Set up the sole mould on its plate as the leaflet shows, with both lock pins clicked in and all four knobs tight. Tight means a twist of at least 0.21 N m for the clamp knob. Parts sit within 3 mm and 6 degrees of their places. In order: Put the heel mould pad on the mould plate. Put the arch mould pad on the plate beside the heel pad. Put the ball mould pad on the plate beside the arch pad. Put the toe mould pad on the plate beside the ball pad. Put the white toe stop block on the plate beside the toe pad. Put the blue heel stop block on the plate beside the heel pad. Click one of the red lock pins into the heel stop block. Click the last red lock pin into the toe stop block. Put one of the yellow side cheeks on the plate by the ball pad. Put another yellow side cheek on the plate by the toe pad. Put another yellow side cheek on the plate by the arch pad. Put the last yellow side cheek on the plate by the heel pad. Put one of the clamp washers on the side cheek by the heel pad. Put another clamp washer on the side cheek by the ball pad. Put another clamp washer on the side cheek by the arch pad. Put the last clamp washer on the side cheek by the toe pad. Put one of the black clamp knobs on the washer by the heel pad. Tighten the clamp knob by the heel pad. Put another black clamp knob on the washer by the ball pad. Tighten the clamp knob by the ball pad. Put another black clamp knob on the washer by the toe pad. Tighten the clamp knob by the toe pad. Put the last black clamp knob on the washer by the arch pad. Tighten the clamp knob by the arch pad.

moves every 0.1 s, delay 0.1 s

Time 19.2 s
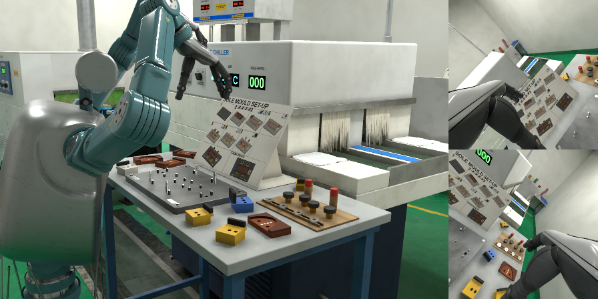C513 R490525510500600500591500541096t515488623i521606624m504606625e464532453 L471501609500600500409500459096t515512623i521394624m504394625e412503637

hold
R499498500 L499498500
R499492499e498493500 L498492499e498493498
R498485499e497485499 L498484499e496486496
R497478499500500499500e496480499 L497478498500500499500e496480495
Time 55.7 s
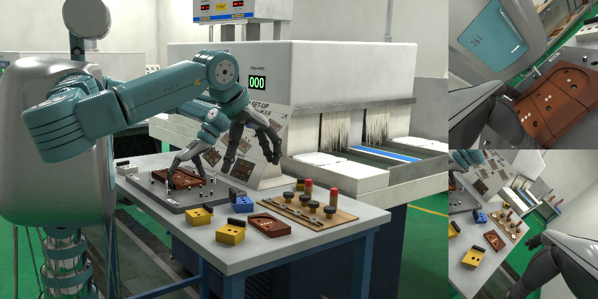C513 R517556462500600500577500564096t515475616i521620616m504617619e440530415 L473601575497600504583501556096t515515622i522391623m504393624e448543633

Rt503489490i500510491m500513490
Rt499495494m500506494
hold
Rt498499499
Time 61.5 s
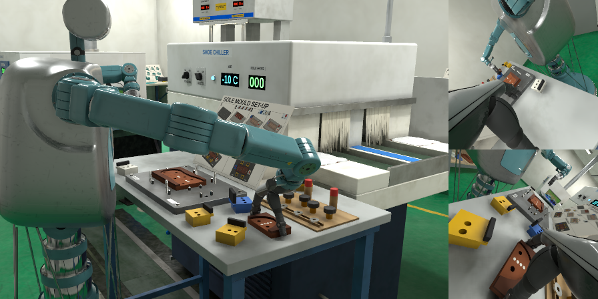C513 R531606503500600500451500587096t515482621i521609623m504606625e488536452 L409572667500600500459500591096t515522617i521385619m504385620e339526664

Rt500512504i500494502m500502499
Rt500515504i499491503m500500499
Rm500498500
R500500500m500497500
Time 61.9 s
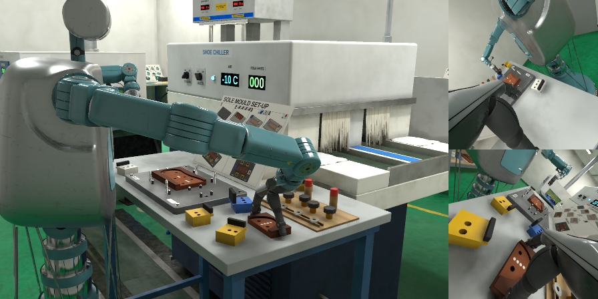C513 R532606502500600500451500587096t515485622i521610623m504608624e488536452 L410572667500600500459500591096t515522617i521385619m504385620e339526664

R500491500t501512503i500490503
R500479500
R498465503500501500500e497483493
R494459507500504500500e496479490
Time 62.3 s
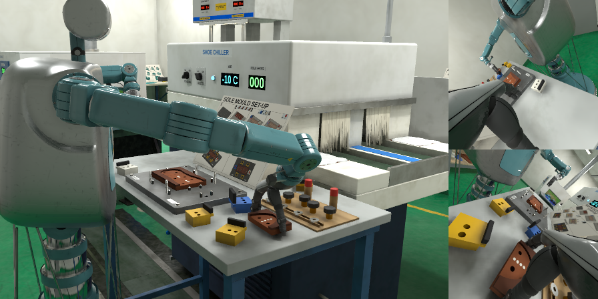C513 R532600503500600500451500587096t515485622i521609623m504608624e487533450 L410572667500600500459500591096t515522617i521385619m504385620e339526664

R484466519500513500500
R474478532499523500500
R467489540500530500500
R465495542501532500500
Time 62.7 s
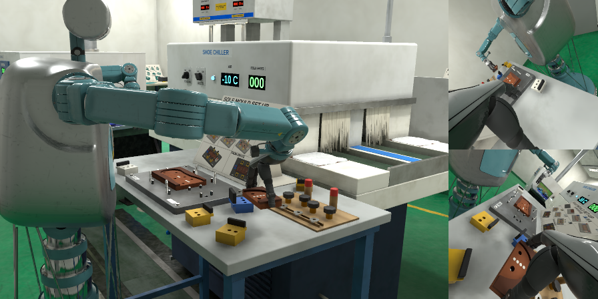C513 R524588512501600499473502596096t515485622i522609623m504608624e482527442 L410572667500600500459500591096t515522617i521385619m504385620e339526664

R467498540501530501500t500511503m500497501e493490492
R471499536501527501500e500488501
R473500534501525500500
R472500533501524500500
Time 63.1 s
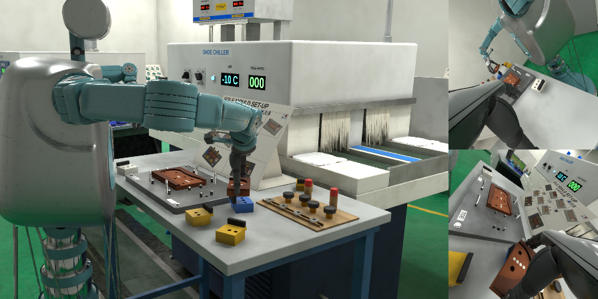C513 R510587528500600498515502599096t515485622i522609623m504608624e481522441 L410572667500600500459500591096t515522617i521385619m504385620e339526664

R472500533501524500500e512506514
R472499535501526500500e518515525
R470500539501530500500e525517539
R468500542501532500500e530513557
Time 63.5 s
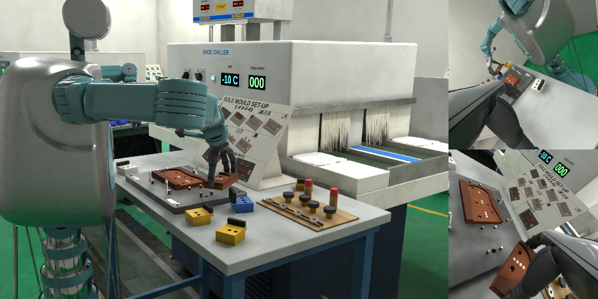C513 R498588542500600499550501587096t515485622i521609623m504608624e488526452 L410572667500600500459500591096t515522617i521385619m504385620e339526664

R467501543501532500500e529512574
R470503538501526499500e522512572
R476507530501517499500e512512559
R485510519501508500500
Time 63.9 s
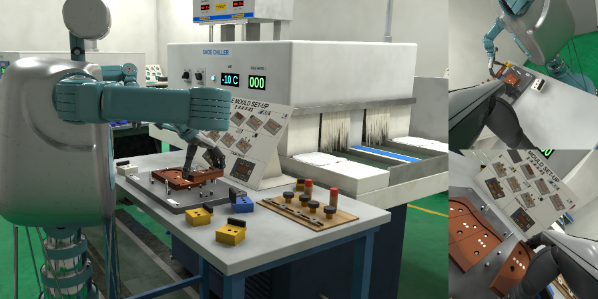C513 R484589559500600500580500560096t515485622i521609623m504607624e497532480 L410572667500600500459500591096t515522617i521385619m504385620e339526664

R492512509
R498510502
R500507500
R500504500t499510503i499492503
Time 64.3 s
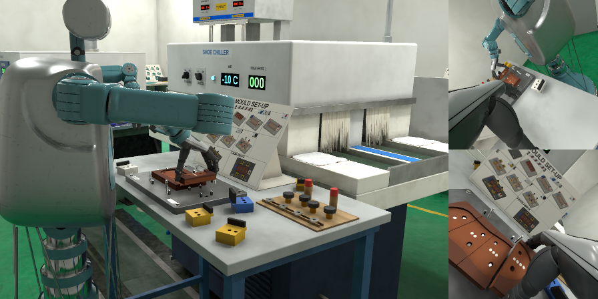C513 R481593562500600500582500557096t515485622i521609623m504608624e497535485 L410572667500600500459500591096t515522617i521385619m504385620e339526664

hold
hold
hold
hold
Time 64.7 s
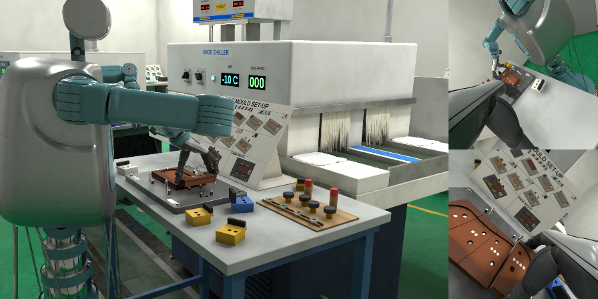C513 R481594562500600500582500557096t514484622i521609623m504607624e497535485 L410572667500600500459500591096t515522617i521385619m504385620e339526664

R501504499500501500500
R501508499501501501500
R500509499
R500507500
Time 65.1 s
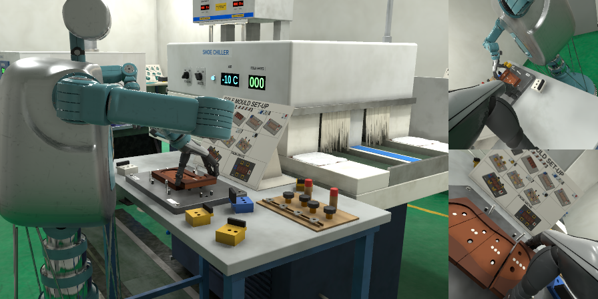C513 R481596562499600501583500556096t514484622i521609623m504607624e497537484 L410572667500600500459500591096t515522617i521385619m504385620e339526664

R500507500
R500507500
R500507500
R500507500t501511503
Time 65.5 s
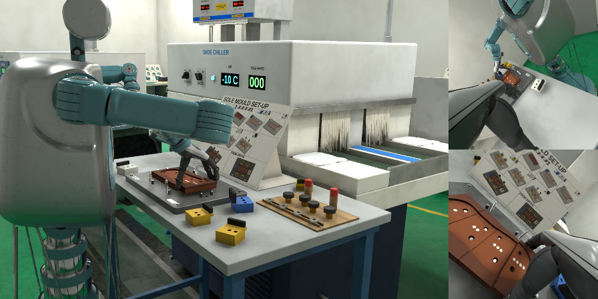C513 R481599562499600501583500556096t514484622i521609623m504607624e496539484 L410572667500600500459500591096t515522617i521385619m504385620e339526664

R500505500
R500503500
hold
hold
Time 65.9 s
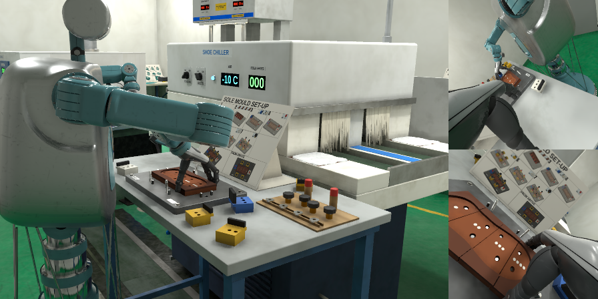C513 R481601562500600502583499556096t515484621i521609623m504607624e496540484 L410572667500600500459500591096t515522617i521385619m504385620e339526664

R500502500t501508502i499494502
Rt500503501i500498501m500499500
Rt500499500i500501500m500501500
Rt500498499i500501499m500502499
Rt500498499i500501499m500502499
R500501499t500497498i500502498m500503498
Rt500494496i500510494m500506496
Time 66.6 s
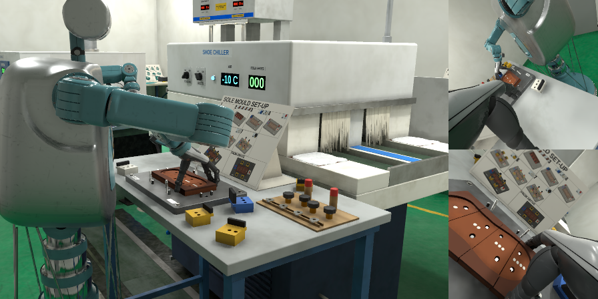C513 R481601562500600502583499556096t515481620i521610622m504610623e496540484 L410572667500600500459500591096t515522617i521385619m504385620e339526664

Rt500497497i500511493m500505497
Ri500511492m500504498
Rt502501500i500505496
R500498501t501501500i500497500
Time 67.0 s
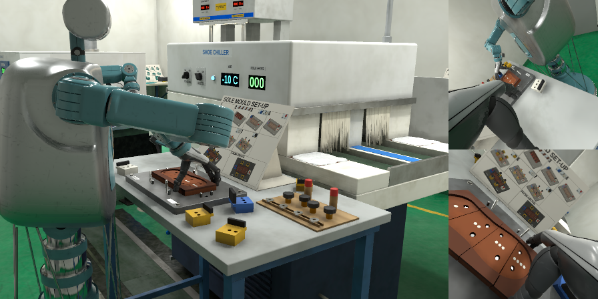C513 R481601562499600501583500556096t515478617i521620616m504615620e496540484 L410572667500600500459500591096t515522617i521385619m504385620e339526664

R500489500i500495502e501491502
R500478500e502484501
R500466500t501500500i500498501e502477500
R500456500e502472499
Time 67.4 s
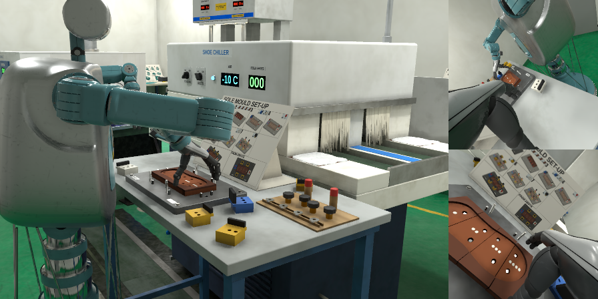C513 R481593562499600501583500556096t516479617i521615618m504615620e497534484 L410572667500600500459500591096t515522617i521385619m504385620e339526664

R500449500e501468499
R502448497e499468495
R510457485500498500500e495474476
R520469470500496500500 L500500498t500498502i500503502m500503502
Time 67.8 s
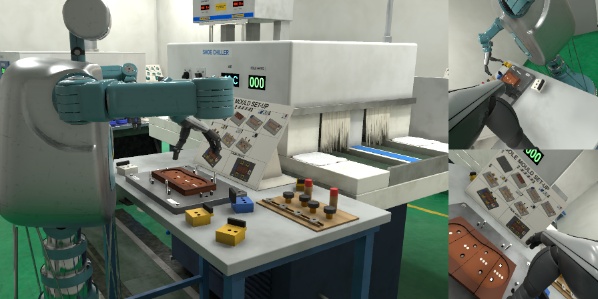C513 R483572560499600501582500557096t517479617i521615619m504615620e497522479 L410572667500600500459500591096t515522617i521385619m504385620e339526664

R526482459500494500500 L501503491500503500500t500492505i500509505m500509505
R529492455500493500500t499500500 L502506483500507500500t500489506i500513506m500512505
R530498455499493500500 L502510473500517500500t500489505i500513504m500512503
R530500454499493500500 L502512466500526500500t500487503i500511502m500512501
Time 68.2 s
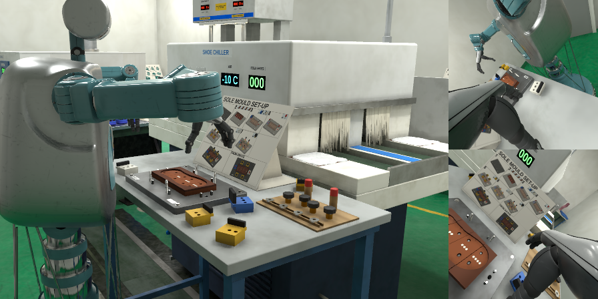C513 R495567542499600501576500564096t516479618i521615619m504615620e488522452 L410574660500600500471500596096t515513623i521397625m504396625e340526665

R531501454500493499500t499500500 L503514462500531500500t500489501i500509500m500512500
R531501454500492499500 L503514461500533500500t500490500i500506500m500510500
R530500454499492500500 L503514461500534500500t500496500i500506500m500505500
R530500454499493500500 L503515461500534500500t500495500m500503500
